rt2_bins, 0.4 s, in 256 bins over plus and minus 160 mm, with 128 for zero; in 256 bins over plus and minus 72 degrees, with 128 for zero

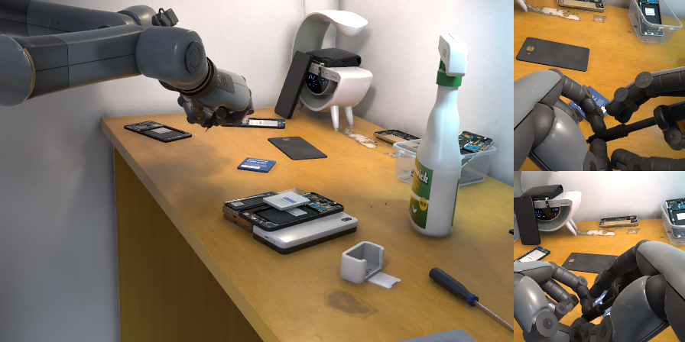R 516 -219 108, 28 65 -71, 92 -39 2, 29, tips 17 25 123, 26 70 125, 6 70 124, -13 40 66. L 524 -203 79, -26 -65 -71, -96 9 27, 0, tips 17 -34 107, 25 -55 109, 6 -45 64, -14 -43 56. Base. Camera -174 -1048 377, 65 68 -32, 73 -68 4

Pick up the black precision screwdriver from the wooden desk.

0 128 128 128 128 128 128 206 127 127 129 128 125 128 128 124 129 128 128 130 128 128 128 128 128 128 255 128 128 128 128 128 128 128 128 128 128 128 128 128 128 128
